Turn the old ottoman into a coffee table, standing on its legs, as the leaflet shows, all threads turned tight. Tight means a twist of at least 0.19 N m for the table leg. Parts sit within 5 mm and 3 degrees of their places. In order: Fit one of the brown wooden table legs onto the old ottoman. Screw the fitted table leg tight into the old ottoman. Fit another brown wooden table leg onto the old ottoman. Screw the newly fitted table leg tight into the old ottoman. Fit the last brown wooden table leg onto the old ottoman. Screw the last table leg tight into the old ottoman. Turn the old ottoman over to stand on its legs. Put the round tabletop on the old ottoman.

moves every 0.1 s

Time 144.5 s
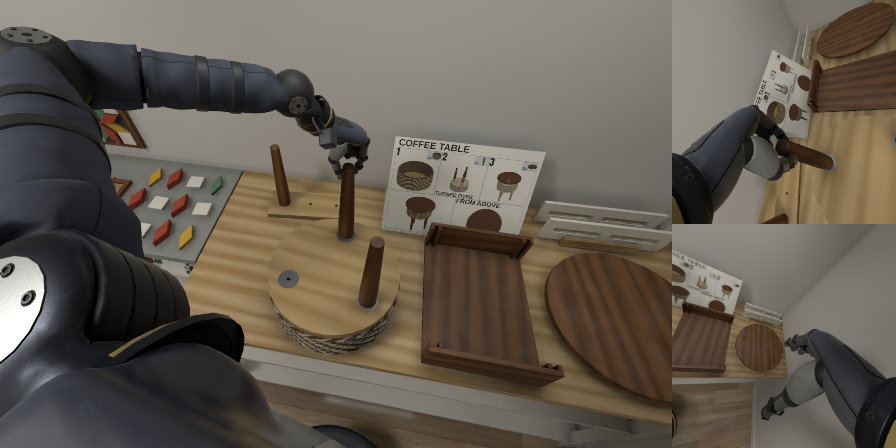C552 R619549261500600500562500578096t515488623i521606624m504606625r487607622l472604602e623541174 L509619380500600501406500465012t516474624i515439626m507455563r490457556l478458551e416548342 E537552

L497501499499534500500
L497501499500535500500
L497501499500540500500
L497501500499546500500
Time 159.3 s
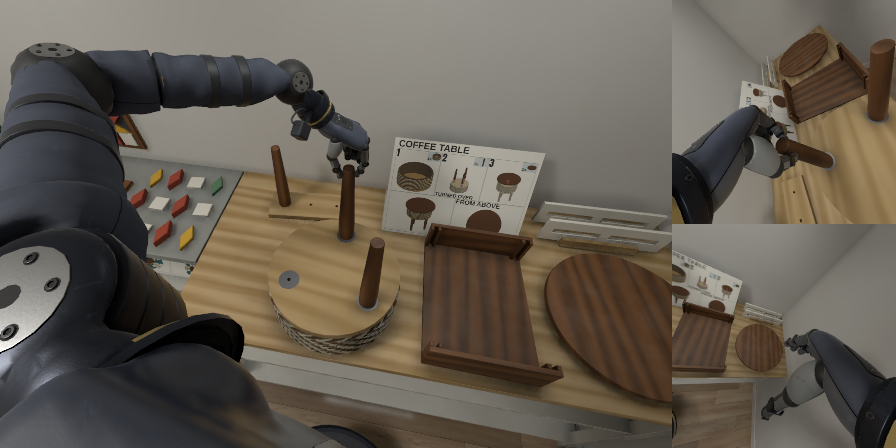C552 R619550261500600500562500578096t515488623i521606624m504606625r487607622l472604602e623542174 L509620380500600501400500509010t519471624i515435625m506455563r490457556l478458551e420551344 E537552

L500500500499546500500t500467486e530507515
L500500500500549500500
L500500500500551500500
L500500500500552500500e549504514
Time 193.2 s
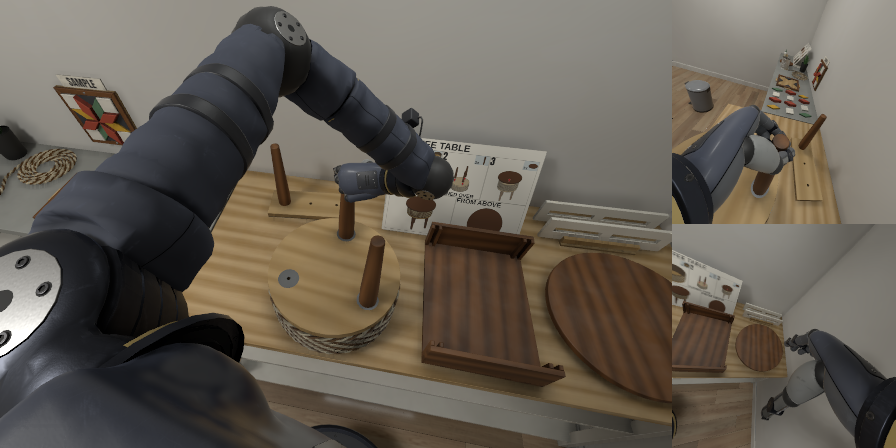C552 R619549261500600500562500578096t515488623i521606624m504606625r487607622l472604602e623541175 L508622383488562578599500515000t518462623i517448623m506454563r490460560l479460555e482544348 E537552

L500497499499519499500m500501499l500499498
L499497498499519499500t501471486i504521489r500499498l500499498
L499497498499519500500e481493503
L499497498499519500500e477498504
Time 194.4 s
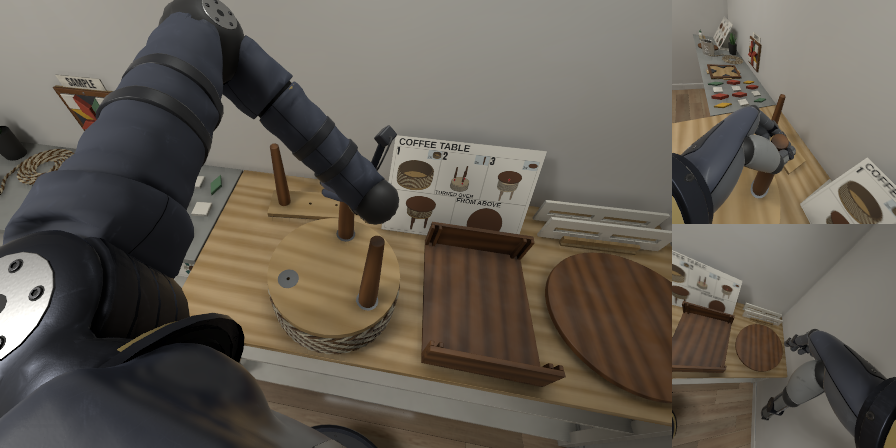C552 R619549261500600500562500578096t515488623i521606624m504606625r487607622l472604602e623541174 L510622383533562571591501458000t520461622i517449622m506455560r490458556l478458551e462542352 E537552

L498497498499507500500
L498497498499507500500
L498497498499507500500e482500500
L498497498499507500500
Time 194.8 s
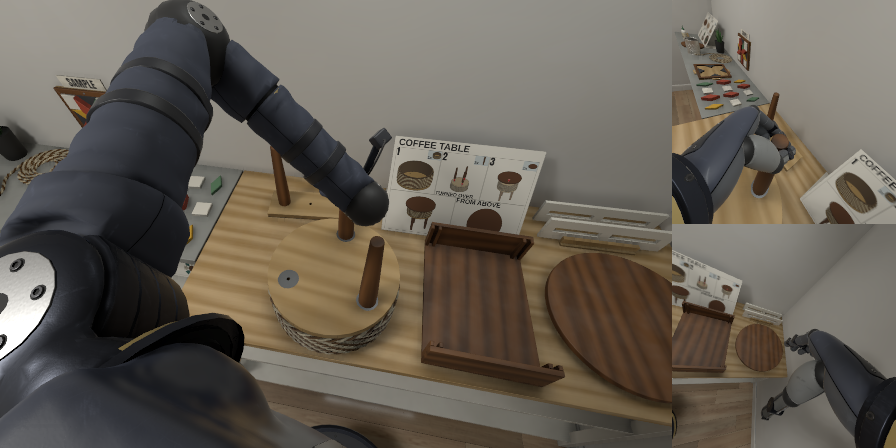C552 R619549261500600500562500578096t515488623i521606624m504606625r487607622l472604602e623541174 L510622383540562568586501449000t520461622i517449622m506455560r490457556l478458551e457543352 E537552

L497497498499508500500t496473486
L497497498499508500500e482498499
L497497498499508500500
L499499498500499500500
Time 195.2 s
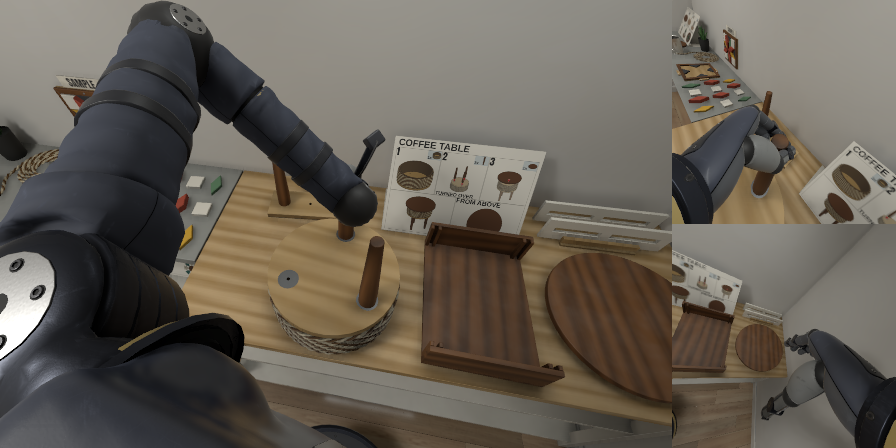C552 R619549261500600500562500578096t515488623i521606624m504606625r487607622l472604602e623541174 L510622383546562564581501442000t520461622i517449622m506455559r490457555l478458551e452544352 E537552

hold
hold
Lt495473486i504522488
hold
Lt497478490i503518491m500500502
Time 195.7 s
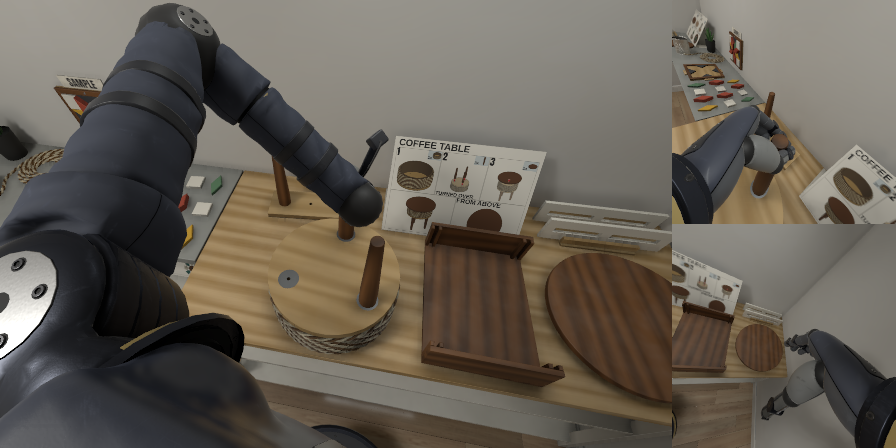C552 R619549261500600500562500578096t515488623i521606624m504606625r487607622l472604602e623541174 L511622383543561566583501445000t520461622i518449622m506455560r490457555l478458551e454544352 E537552

Lt498491497i501507497m500500501
Lt500501500i499499500
Lt500502500i499498500
Lt500502500i499497500
Lt499503500i499497500
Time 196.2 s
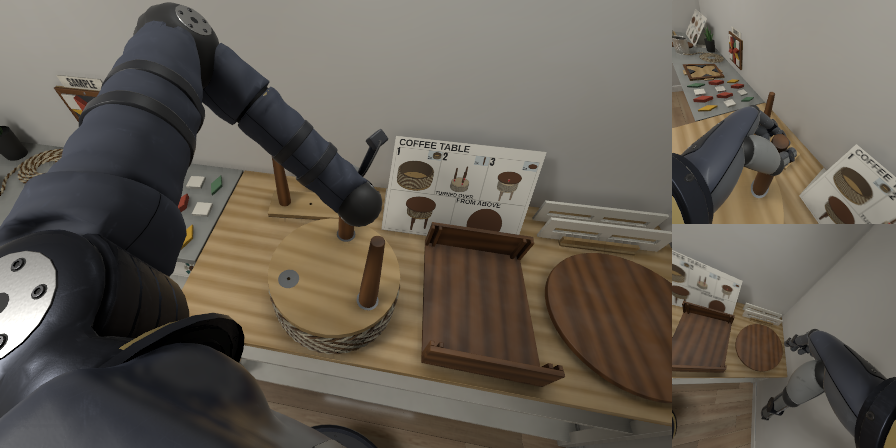C552 R619549261500600500562500578096t515488623i521606624m504606625r487607622l472604602e623541175 L511622383543562566583501444000t520464623i517444623m506454560r490457555l478458551e454544352 E537552

Lt498513501i499486501m500503504r500501502l500500502
Lt496526501i499473502m500501506r500502506l501502505
Lt496523501i499472501m500500507r500501505l501503506
Lt497514501i499484501m500500506r500501507l500502503
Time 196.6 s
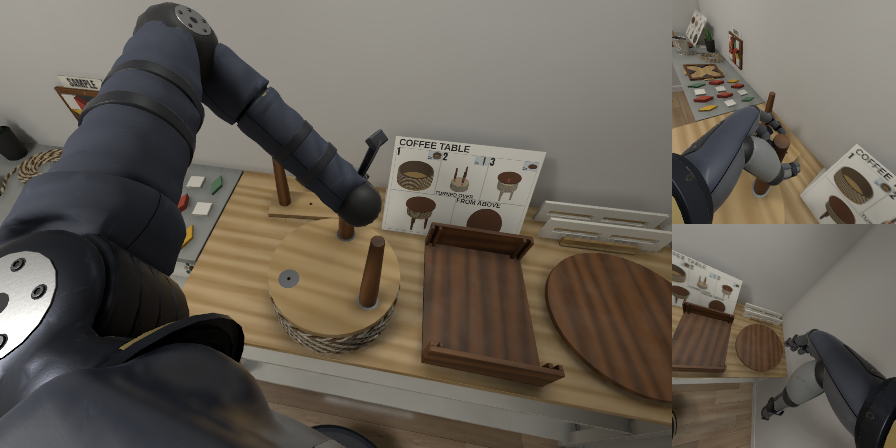C552 R619549261500600500562500578096t515488623i521606624m504606625r487607622l472604602e623541175 L511622383543562565583501444036t516488624i515417625m506456567r490459561l479460556e454544352 E537552

Li499496500l500500502
L500500501t499501500m500500504r500501504l500500502
Lm500500505r500500502
Lm500500506
Lm500499507l500500501
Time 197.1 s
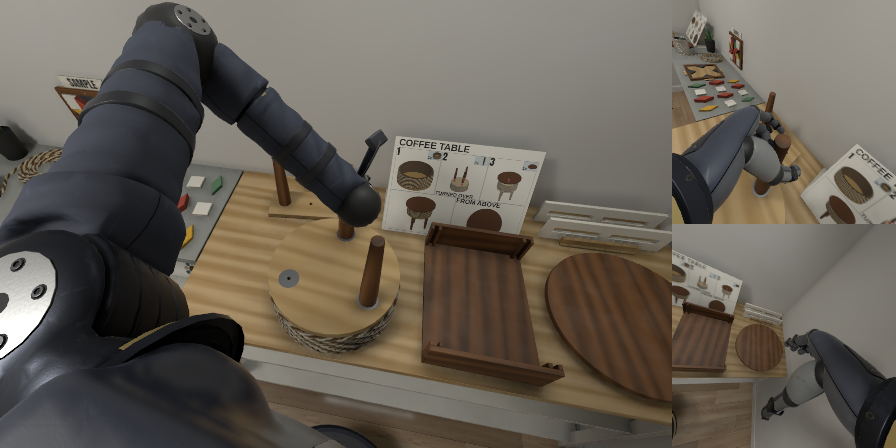C552 R619549261500600500562500578096t515488623i521606624m504606625r487607622l472604602e623541175 L510622382543562565583501444038t515490624i515416625m506457571r490460566l478460558e454544353 E537552

L500501502m500499508
L499501501m500498508
L499501501m500498507
L499501500l501501501e501497500
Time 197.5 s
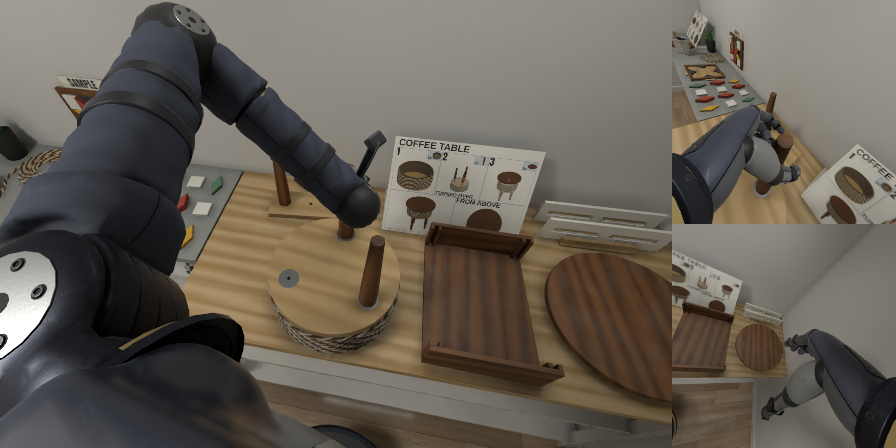C552 R619549261500600500562500578096t515488623i521606624m504606625r487607622l472604602e623541175 L510622382543562566583501444038t515490624i515416625m506456577r490460566l478460559e453544353 E537552

L498501498m500499503
L499501497m500499502
L499500497m500501497
Lm500501495
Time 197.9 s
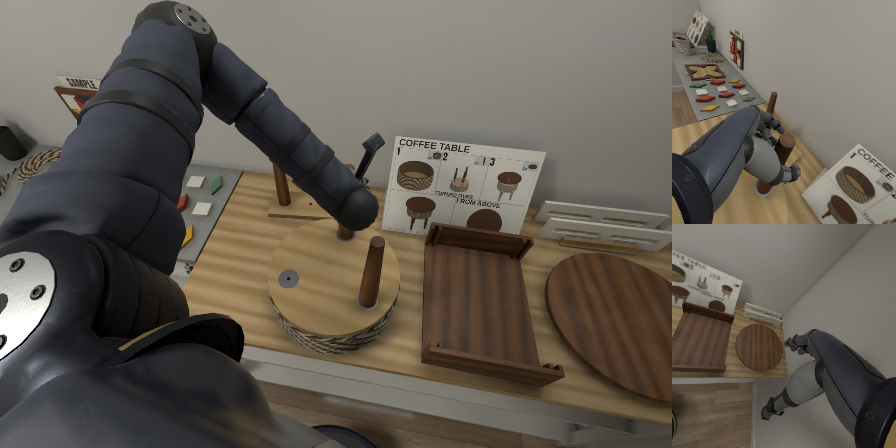C552 R619549261500600500562500578096t515488623i521606624m504606625r487607622l472604602e623541175 L509622380543562565583501444039t515490624i515416625m506455580r490460566l479461560e454544352 E537552

Lm500501495
hold
L500499500
L500488500
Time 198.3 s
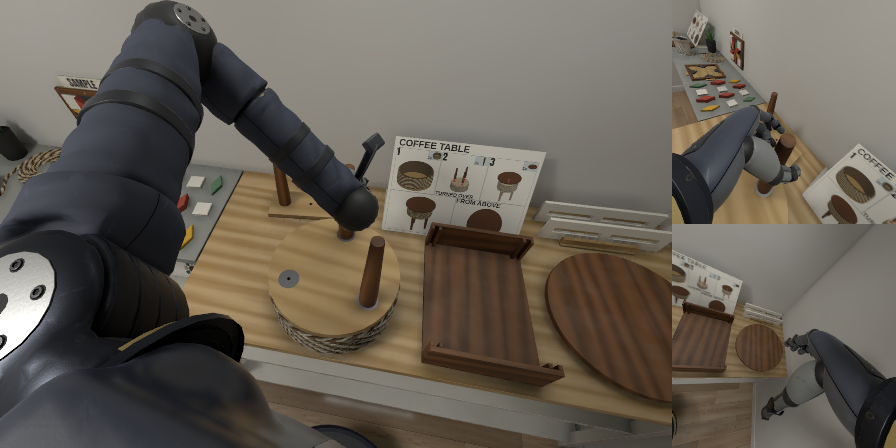C552 R619549261500600500562500578096t515488623i521606624m504606625r487607622l472604602e623541175 L509622380543562565583501444038t515490624i515416625m506456575r490460566l479461560e454544352 E537552

L500476500500499500500
L501475500498489501500
L502482500495477503500
L505488500492470503500
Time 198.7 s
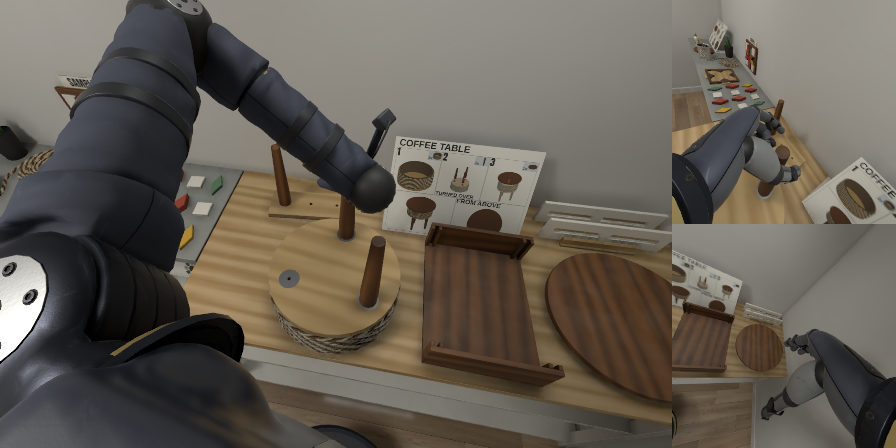C552 R619549261500600500562500578096t515488623i521606624m504606625r487607622l472604602e624541175 L509613381531565570591500459038t515490624i515416625m506456575r490460566l479461560e456539352 E537552

L506491500490467502500
L505492500490465501500e534499498
L503492500490465501500e534495496
L503492500491466499500e528497496
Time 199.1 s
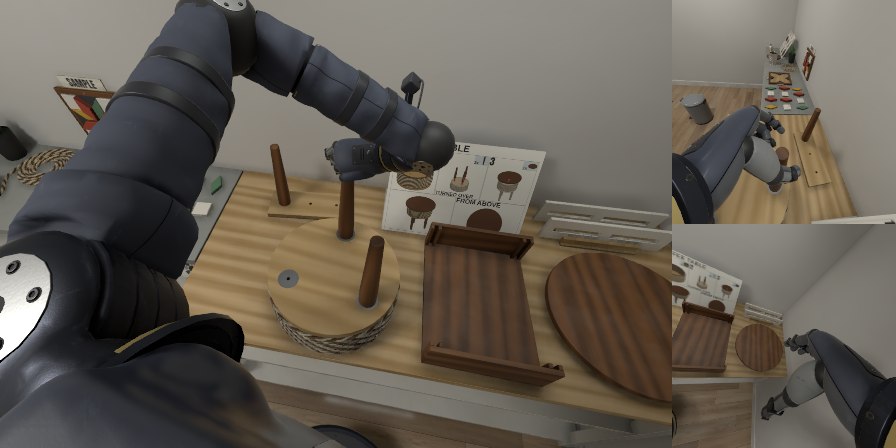C552 R619549261500600500562500578096t515488623i521606624m504606625r487607622l472604602e623541175 L509609380494575566600500508038t515490624i515416625m506456575r490460566l479461560e469539351 E537552

L502492500491466497500e524498496
L501493500491466496500e519502497
L501493501491466496500e514508498
L501495502492466495500e513505497
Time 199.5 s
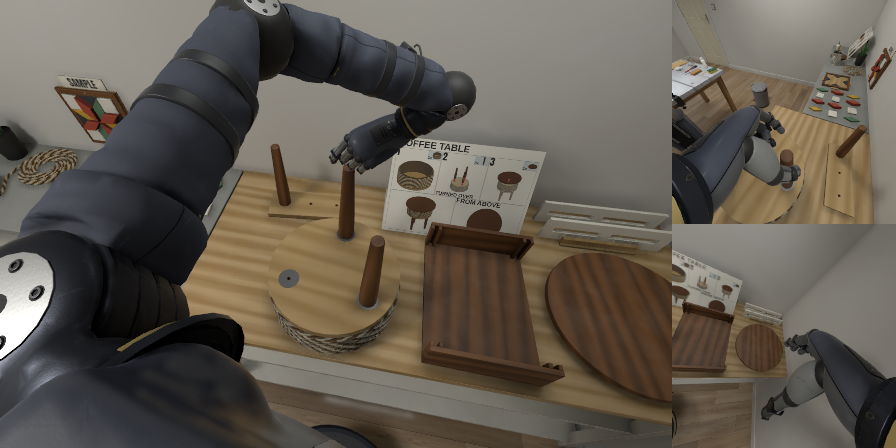C552 R619549261500600500562500578096t515488623i521606624m504606625r487607622l472604602e623541175 L509606380469584545583500556038t515490624i515416625m506456575r490460566l479461560e478540350 E537552

L500494502493466493500e512499497
L499494501495467492500e507497498
L498494500496467492500e502498499
L498494500496466491500e494503502
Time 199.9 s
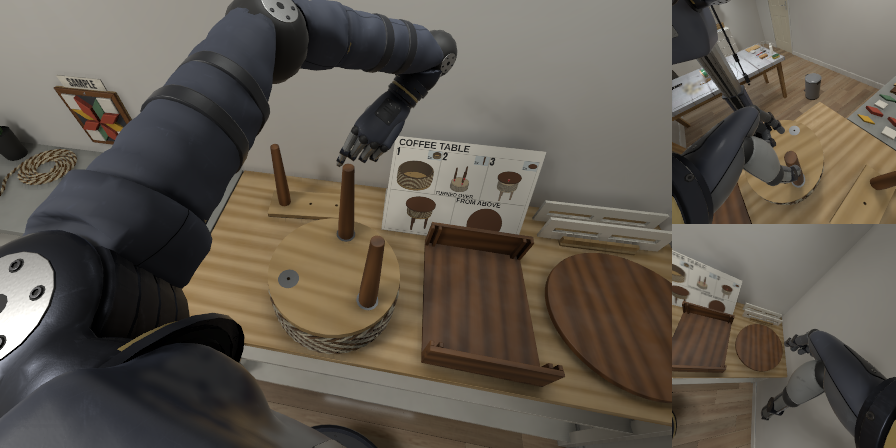C552 R619549261500600500562500578096t515488623i521606624m504606625r487607622l472604602e623541175 L509604379462590520545500589038t515490624i515416625m506456575r490460566l479461560e481540348 E537552

L497494500497466490500e484505506
L496496499498466490500e473503507
L496496498500466491500e465499506
L495496497501466491500e456499506
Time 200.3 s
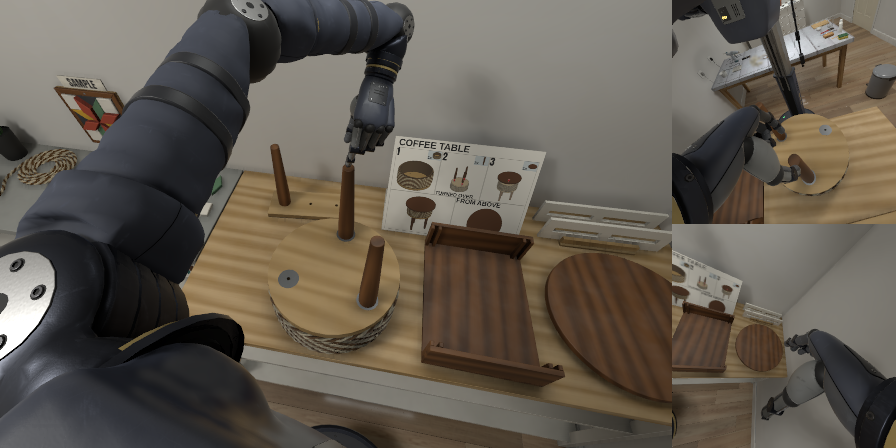C552 R619549261500600500562500578096t515488623i521606624m504606625r487607622l472604602e623541175 L508602378470595499496500600038t515490624i515416625m506456575r490460566l479461560e471541351 E537552

L495496496502467490500e446500503
L495495495503467490500
L495496494504466491500
L496497493505467492500
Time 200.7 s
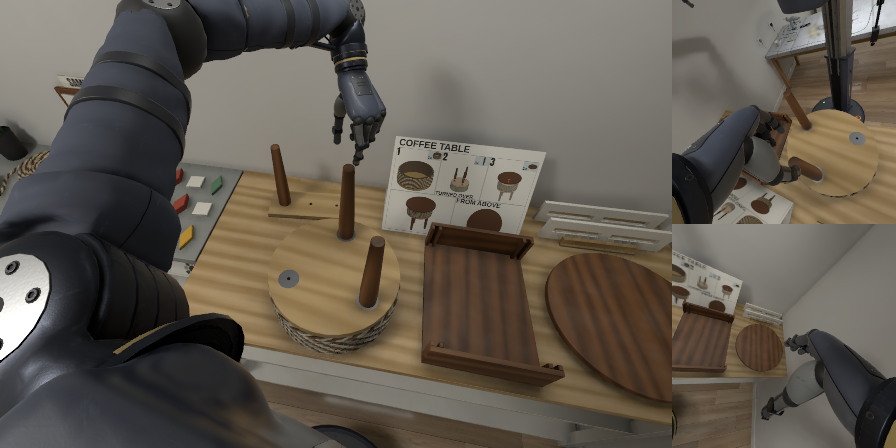C552 R619549261500600500562500578096t515488623i521606624m504606625r487607622l472604602e623541175 L507601376486599492448500585038t515490624i515416625m506456575r490460566l479461560e448540351 E537552

L496498492506468493500
L496499492506472494500
L496499492506476495500
L497499493505482496500
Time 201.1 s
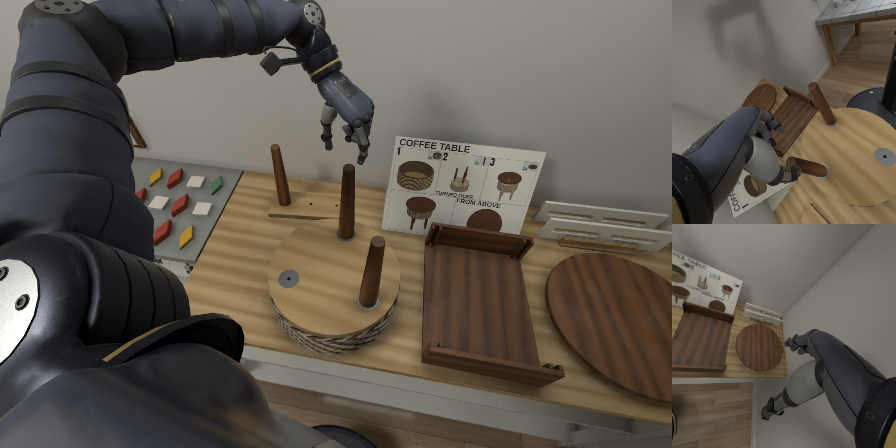C552 R619549261500600500562500578096t515488623i521606624m504606625r487607622l472604602e624541175 L506600373497600497417500556038t515490624i515416625m506456575r490460566l479461560e426541346 E537552

L498500495503487498500
L500500498502493499500
hold
L500500500
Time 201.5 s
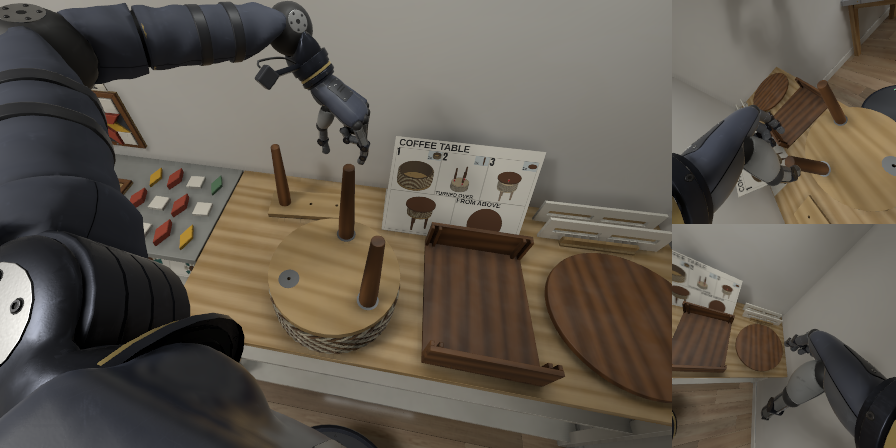C552 R619549261500600500562500578096t515488623i521606624m504606625r487607622l472604602e624541175 L505600372500600500411500545038t515490624i515416625m506456575r490460566l479461560e421542343 E537552

L500500500500500500500
hold
B500500499
B500500490
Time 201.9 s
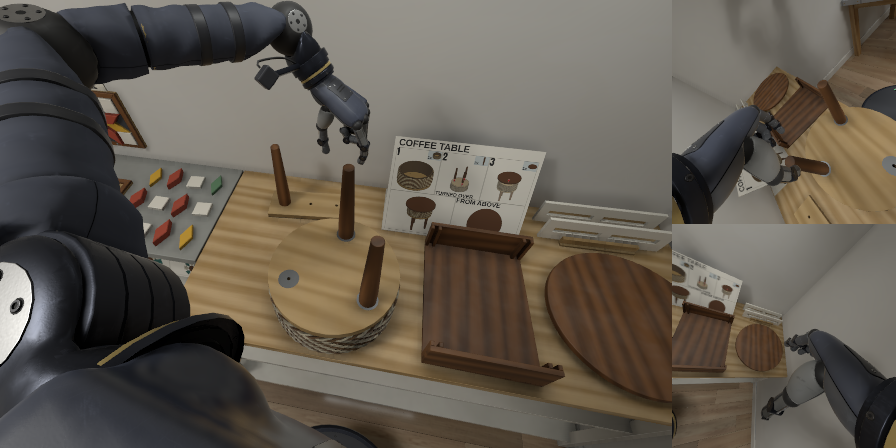C552 R619549261500600500562500578096t515488623i521606624m504606625r487607622l472604602e624541175 L505600372500600500411500545038t515490624i515416625m506456575r490460566l479461560e420542343 E537552

B499500473
R501500499 L502500499 B498500456
R502500497 B498500445
R503500496 B498500445
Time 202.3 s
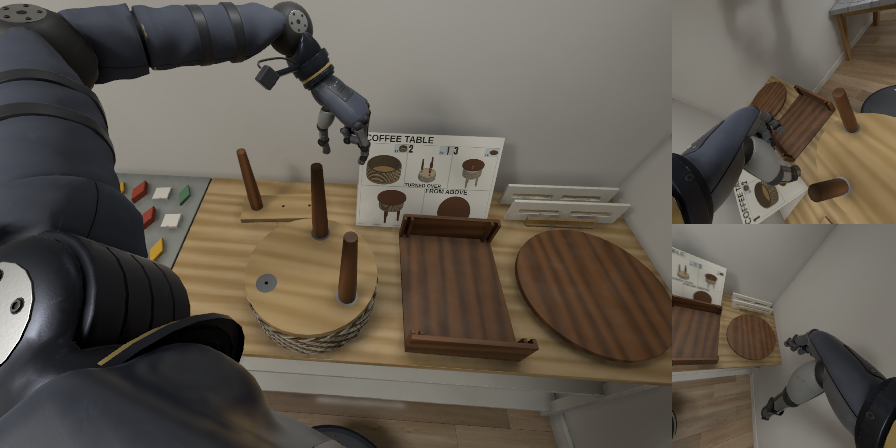C552 R619549261500600500562500578096t515488623i521606624m504606625r487607622l472604602e625541177 L506600372500600500411500545038t515490624i515416625m506456575r490460566l479461560e418542341 E537552

B498500455
R499500500 B498500473
hold
R495499504 L495501503
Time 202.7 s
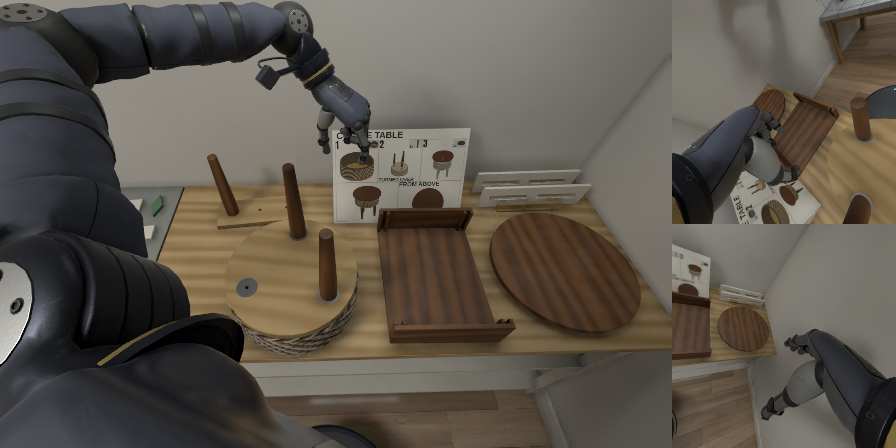C552 R619549261500600500562500578096t515488623i521606624m504606625r487607622l472604602e623541175 L505600372499600500411499545038t515490624i515416625m506456575r490460566l479461560e420542344 E537552

hold
hold
hold
hold
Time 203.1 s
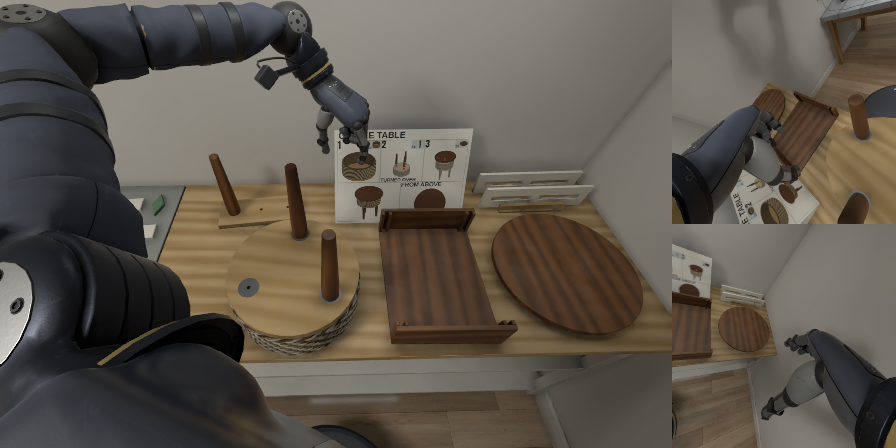C552 R619549261500600500562500578096t515488623i521606624m504606625r487607622l472604602e623541175 L505600372500600500411500545038t515490624i515416625m506456575r490460566l479461560e420542343 E537552

R501500499
hold
hold
L488501508500497500500
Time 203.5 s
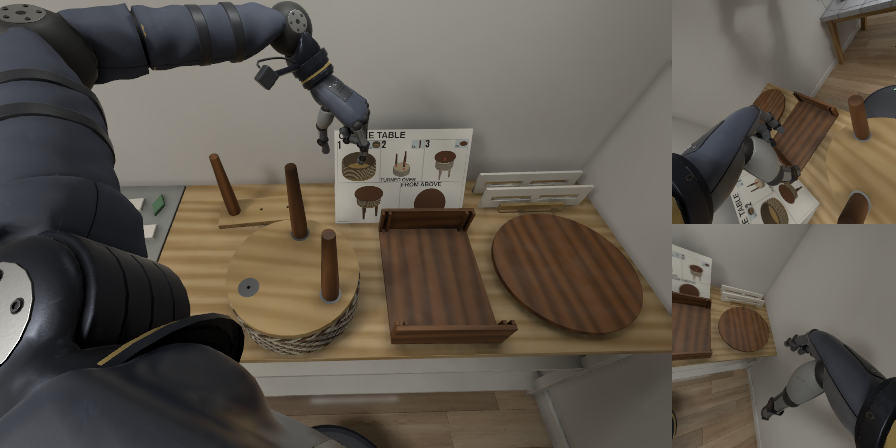C552 R619549261500600500562500578096t515488623i521606624m504606625r487607622l472604602e624541175 L505600372500600500411500545038t515490624i515416625m506456575r490460566l479461560e421542343 E537552

L476502515500492500500
L463503522500487500500
L453504527500482500500
L446505531500476500500
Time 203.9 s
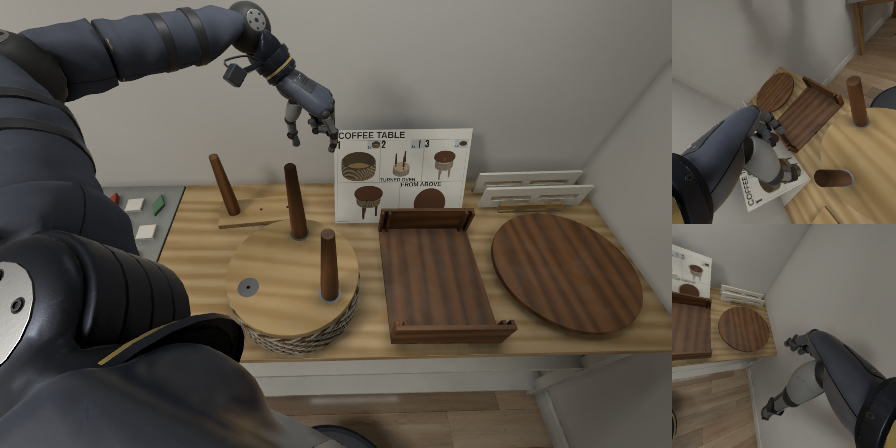C552 R619549261500600500562500578096t515488623i521606624m504606625r487607622l472604602e623541175 L491602381500600500404500528038t515490624i515416625m506456575r490460566l479461560e411545338 E537552

L444506533500472500500
L445509534500469500500
L446512533500468500500
L448515532500467501500
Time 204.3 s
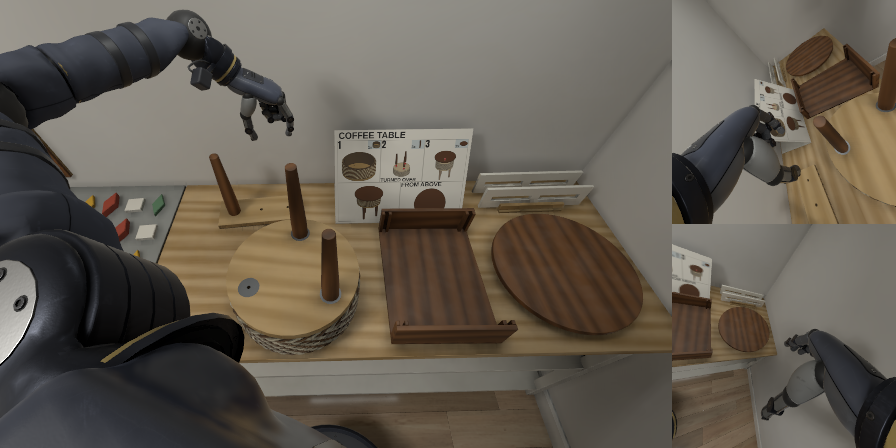C552 R619549261500600500562500578096t515488623i521606624m504606625r487607622l472604602e624541175 L467606396500600499401500483038t515490624i515416625m506456575r490460566l479461560e401551330 E537552

L448518532501465501500
L449523532501465500500
L449526532501466500500
L449527531500468501500
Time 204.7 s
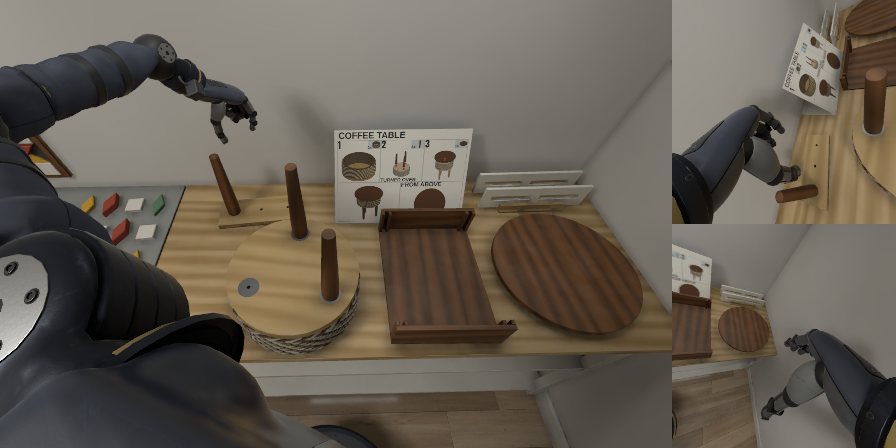C552 R619549261500600500562500578096t515488623i521606624m504606625r487607622l472604602e624541175 L442616412501600499426500432038t515490624i515416625m506456575r490460566l479461560e396553325 E537552

L450527531501470501500
L453528530501473500500
L457529528501476500500
L465530523501481501500
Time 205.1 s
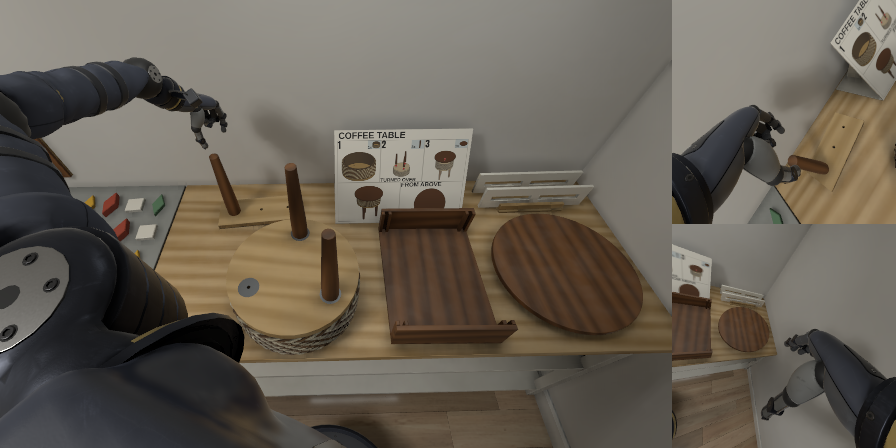C552 R619549261500600500562500578096t515488623i521606624m504606625r487607622l472604602e623541175 L423628425501600500457500410038t515490624i515416625m506456575r490460566l479461560e399554329 E537552

L474530517500487501500
L485527511500493501500
L493522506501497501500
L498512502
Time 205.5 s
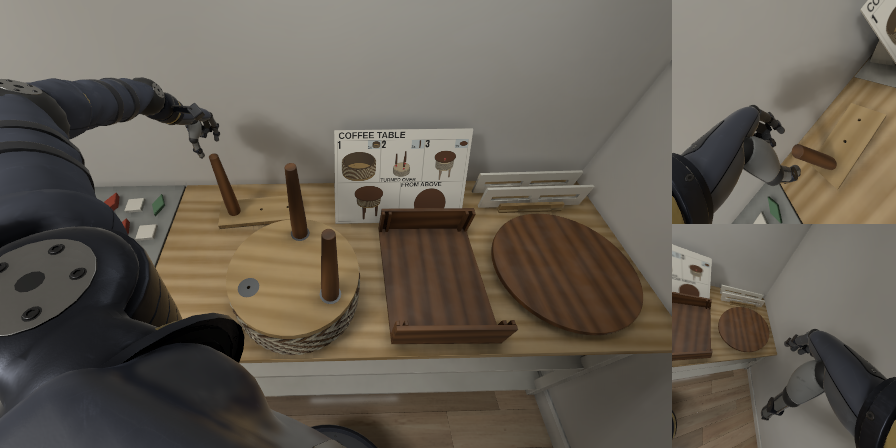C552 R619549261500600500562500578096t515488623i521606624m504606625r487607622l472604602e623541174 L417638429500600500466500406038t515490624i515416625m506456575r490460566l479461560e406557335 E537552

L500504500
hold
hold
hold
hold
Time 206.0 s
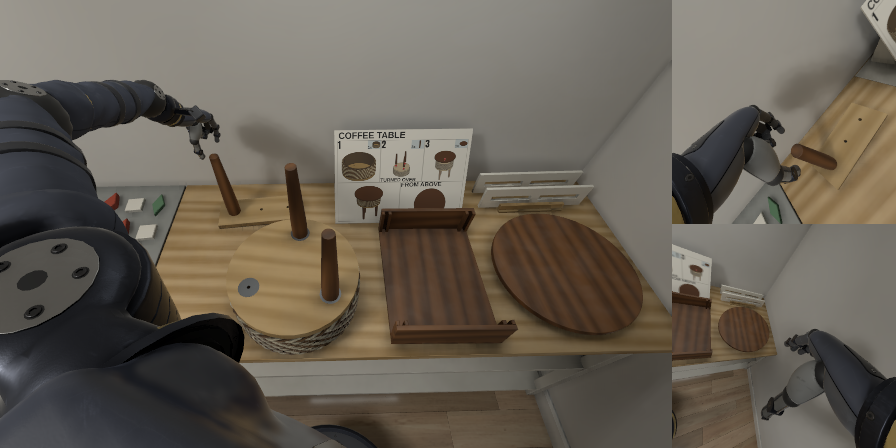C552 R619549261500600500562500578096t515488623i521606624m504606625r487607622l472604602e623541175 L417639429500600500466500406038t515490624i515416625m506456575r490460566l479461560e407558335 E537552

L501504500t500495500i500505500
L501509499
L501512499499500500500i500505500
L500514500t500496500i500505500
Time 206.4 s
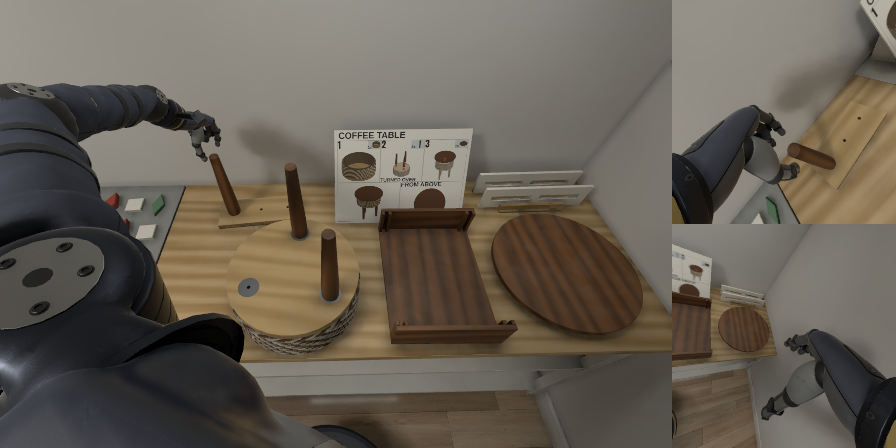C552 R619549261500600500562500578096t515488623i521606624m504606625r487607622l472604602e623541175 L417642429500600500466500406032t515485624i515421625m506456575r490460566l479461560e408559336 E537552

L500515500i500505500
L500515500t500497500i500505500
L500512500t500496500i500505500e503511500
L500509500t500496500i500505500
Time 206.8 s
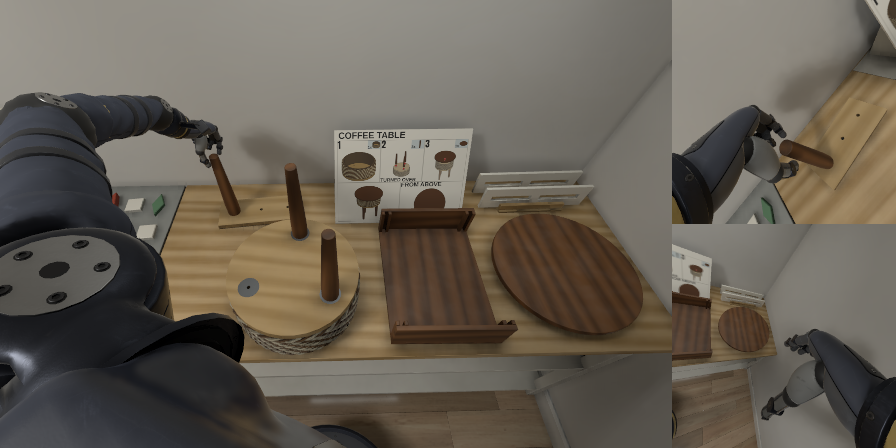C552 R619549261500600500562500578096t515488623i521606624m504606625r487607622l472604602e623541175 L417648429500600499466499406025t515482624i515427625m506456575r490460566l479461560e410563337 E537552

L499505499t500496500i500505500
L500503500t500496500i500505500
L500501500t500496500i500505500
Lt500496500i500505500
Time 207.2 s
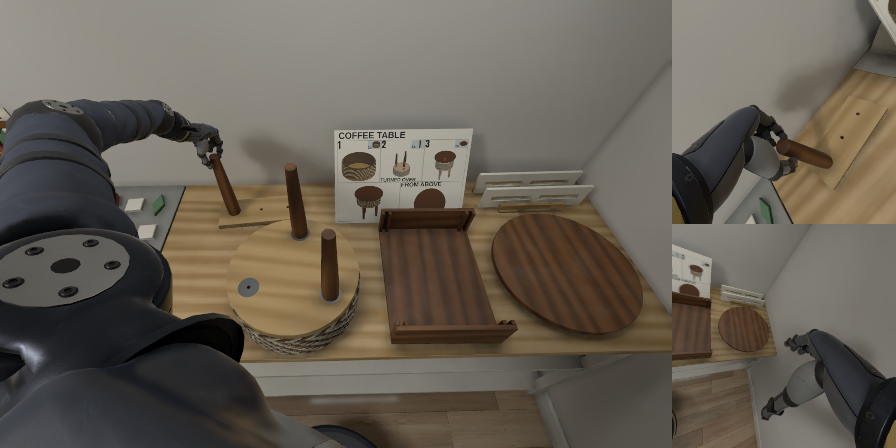C552 R619549261500600500562500578096t515488623i521606624m504606625r487607622l472604602e624541175 L417650429500600499466499406018t515478624i515432625m506456575r490460566l479461560e411565337 E537552

Lt500496500i500505500
Lt500495500i500505500
Lt500499500i500501500
Lt501487497i502513496m500500498r500500499l500499499
Lt502475491i504525490m500500497r500500497l500500497
Lt504465486i507533484m500500497l501500497
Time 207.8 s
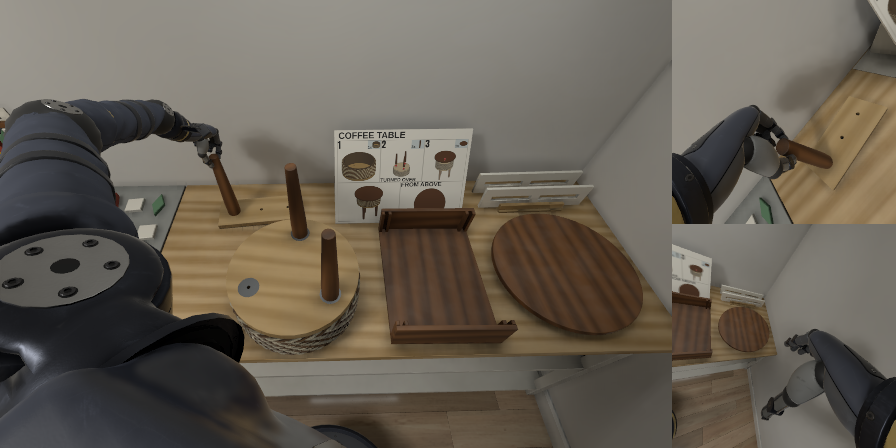C552 R619549261500600500562500578096t515488623i521606624m504606625r487607622l472604602e623541175 L417650429500600499466499406011t515473624i515437625m506456573r490460564l479461558e411565337 E537552

Li506532484m500500497r500500497l501500497
Li507534484m500500497r500500497l501499497
L500498500m500500497
L500491499i506533484m500500497r500500497l500500498
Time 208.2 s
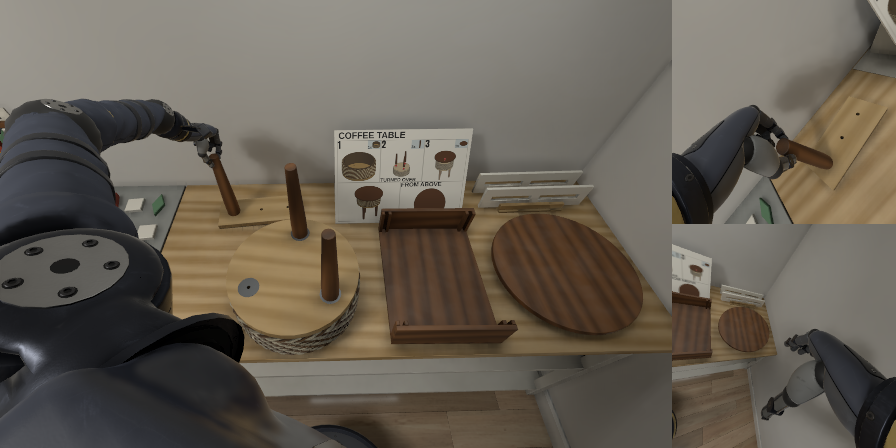C552 R619549261500600500562500578096t515488623i521606624m504606625r487607622l472604602e623541175 L417650429500600499466499406011t515472624i515437625m506456569r490460561l479460555e411565337 E537552

L501481498m500500497r500500497l500500498
L503468496
L506460493500498500500t503466486m500500497r500499498l500499498
L509457489500493500500
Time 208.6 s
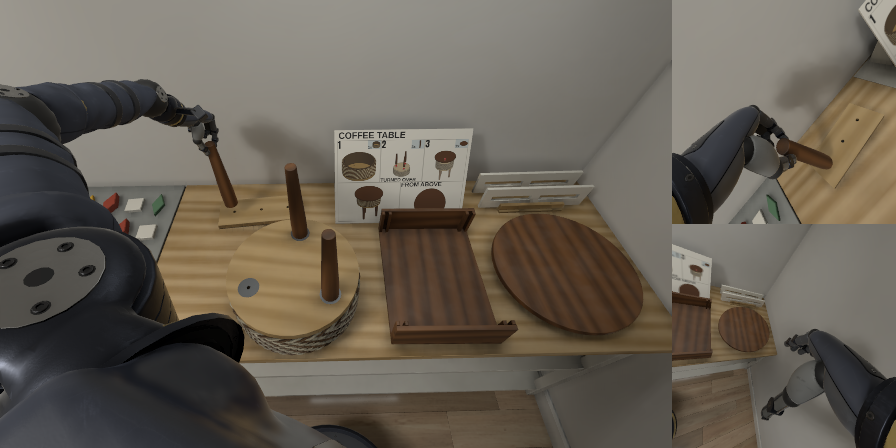C552 R619549261500600500562500578096t515488623i521606624m504606625r487607622l472604602e624541175 L419636426500600500469499405011t515472624i515437625m506456566r491459558l479460552e404557333 E537552

L511459487500489500500
L513458486500485500500t504466486m500499498r499499499l500499499
L515455484499480500500
L518455481499476500500
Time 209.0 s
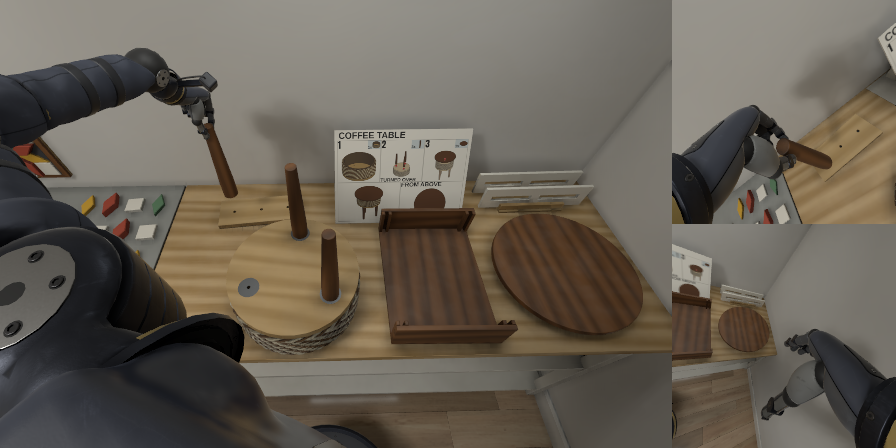C552 R619549261500600500562500578096t515488623i521606624m504606625r487607622l472604602e624541175 L424618420500600499493499400011t515472624i515437625m507455563r490458557l478459551e394554323 E537552

L523458477500474500500m500500499r500499499
L529466473500473500500
L535477470499473500500
L538488468499475501500
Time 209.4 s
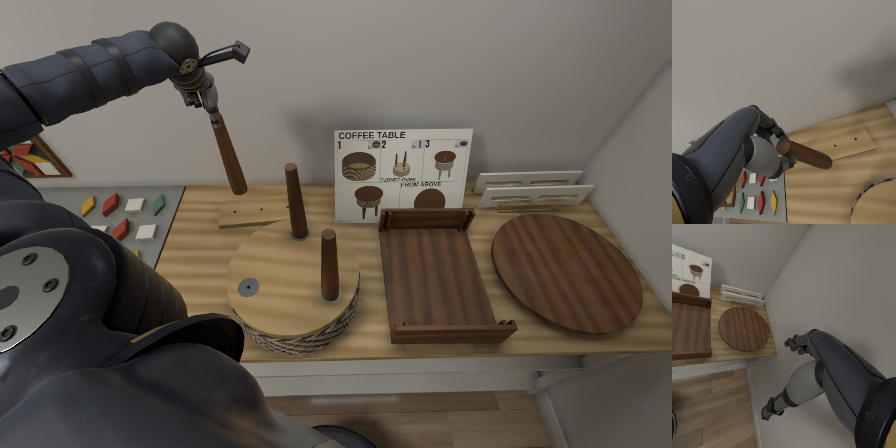C552 R619549261500600500562500578096t515488623i521606624m504606625r487607622l472604602e624541175 L437605408501600500532500405011t515472624i515437625m507455563r490458556l478458551e392553321 E537552

L538498469499477501500
L535505472499481500500
L529508476499486500500
L523509481498491500500
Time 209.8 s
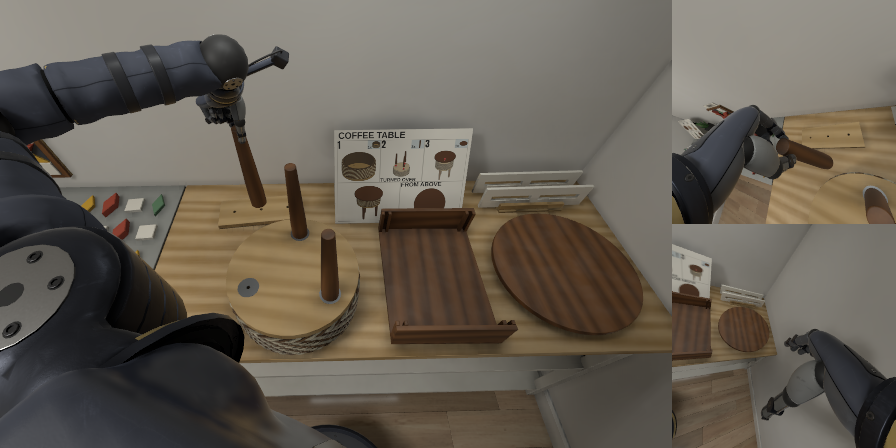C552 R619549261500600500562500578096t515488623i521606624m504606625r487607622l472604602e623541175 L449606397501600501553501415011t515472624i515437625m507455563r490458556l478458551e397553326 E537552

L517508486498494500500
L511506490499496500500
hold
hold
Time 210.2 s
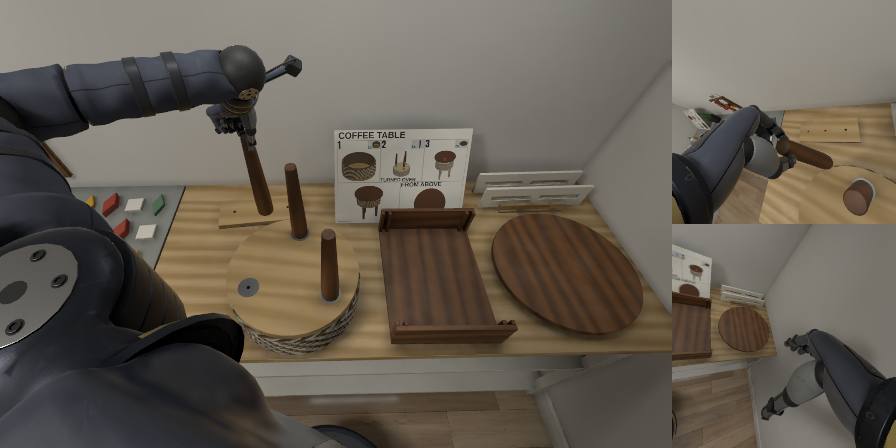C552 R619549261500600500562500578096t515488623i521606624m504606625r487607622l472604602e623541175 L454608393500600500559500419011t515472624i515437625m507455563r490458556l478458551e400553329 E537552

hold
B500500503
B498500512
B496500526
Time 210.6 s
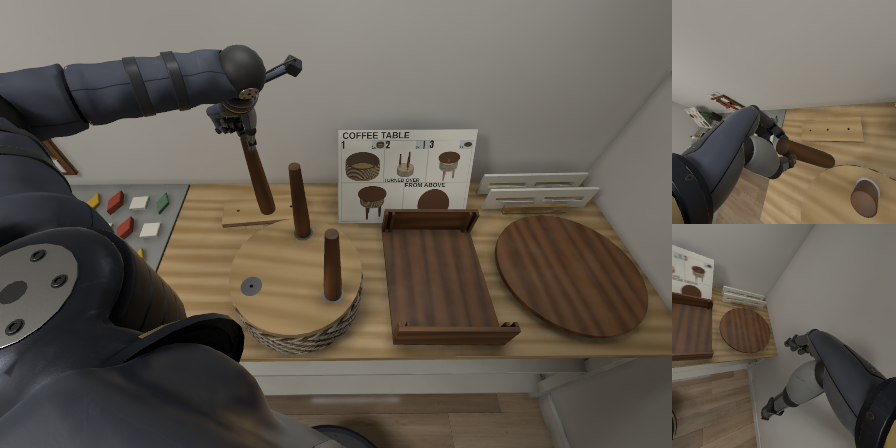C552 R619549261500600500562500578096t515488623i521606624m504606625r487607622l472604602e623541173 L454608393500600500559500419011t515472624i515437625m507455563r490458556l478458551e401553330 E537552

B495500540
R497499500 L496500499 B494500551
R497499501 B492500560
R498499501 B490499568
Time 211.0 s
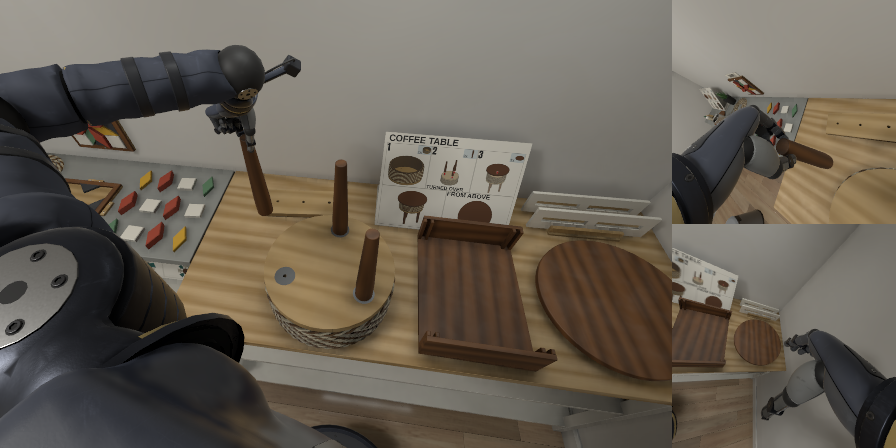C552 R619549261500600500562500578096t515488623i521606624m504606625r487607622l472604602e623541172 L454609393500600500559500419011t515472624i515437625m507455563r490458556l478458551e403553332 E537552

L499499499 B490499573
B490499575
R500500499 B490499574
B490499572
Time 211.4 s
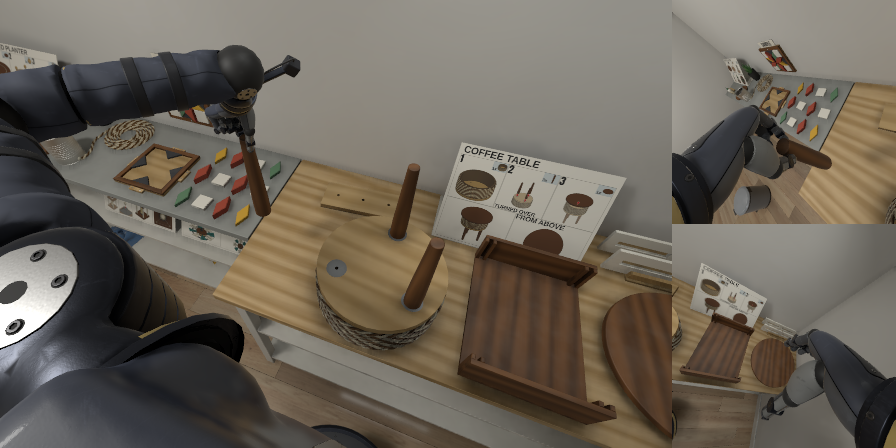C552 R619549261500600500562500578096t515488623i521606624m504606625r487607622l472604602e623541172 L453609393500600500559500419011t515472624i515437625m507455563r490458556l478458551e403553332 E537552

B491499566
B493499558
R501500498 B494500549
B495500537
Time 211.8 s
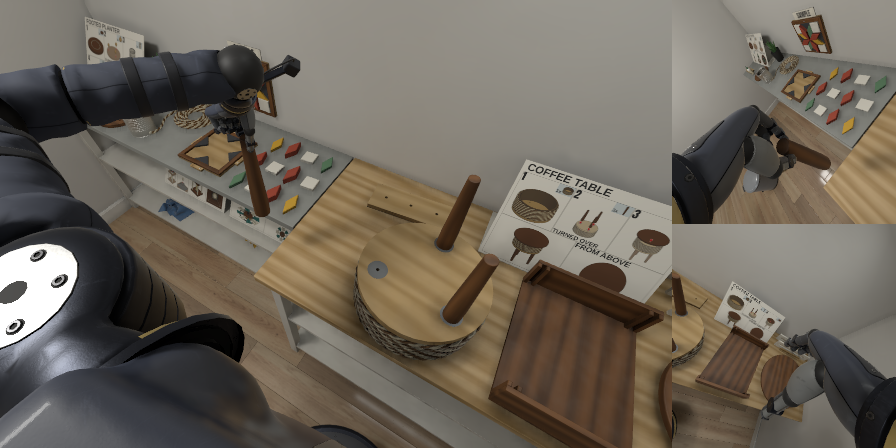C552 R619549261500600500562500578096t515488623i521606624m504606625r487607622l472604602e624541173 L454609393501600500559500419011t515472624i515437625m507455563r490458556l478458551e402553330 E537552

L503499500 B497500524
B499500511
R502500498 L503499500
L503499500
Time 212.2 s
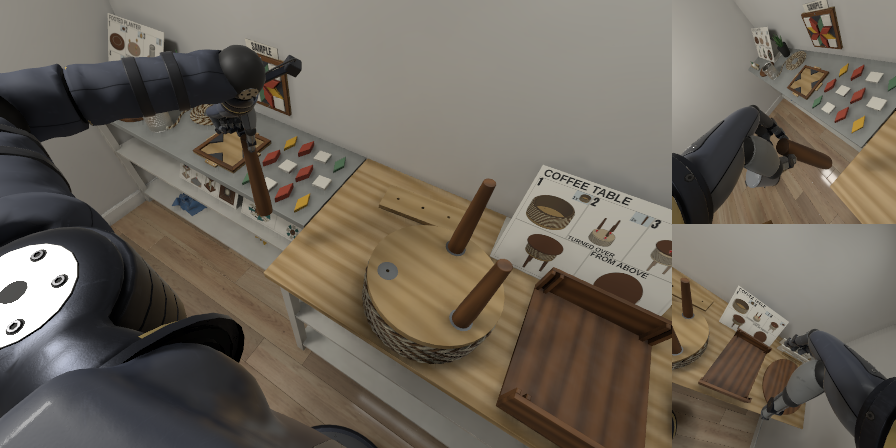C552 R619549261500600500562500578096t515488623i521606624m504606625r487607622l472604602e624541175 L454609393501600500559500419011t515472624i515437625m507455563r490458556l478458551e400553329 E537552

hold
R500500500
hold
hold
